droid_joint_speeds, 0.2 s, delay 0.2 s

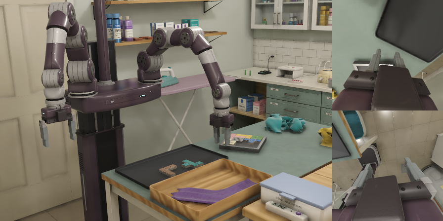R joints 43 19 25 104 0 32 -43, 323 -434 196, 0 0 -100, 0 -100 0, 94. L joints 5 45 30 77 -1 28 -78, 497 232 66, 1 1 -100, -96 -28 -1, 39. Torso joints 829. Base. Camera 1657 -1014 656, -75 61 -25, 64 77 -4

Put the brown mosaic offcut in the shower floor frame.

[0.00, 0.00, 0.00, 0.00, 0.00, 0.00, 0.00, 0.00, -0.68, -0.05, 0.03, 0.05, -0.03, -0.06, 0.41, 0.59, 0.000, 0.000, 0.000, 0.00]
